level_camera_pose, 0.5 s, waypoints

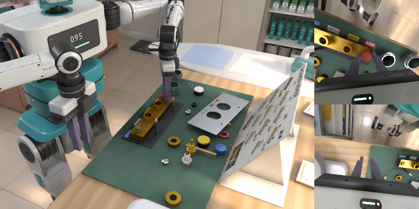R -209 590 658, 0 100 0, 44 0 90, 26. L 40 702 1074, 0 100 0, -6 0 100, 45. Base. Camera 762, 0 57 82, 100 0 0
R448647415500600500544500590026 L510675519500600500494500600045 B500500500

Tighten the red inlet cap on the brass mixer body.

L510675519500600500498500600027
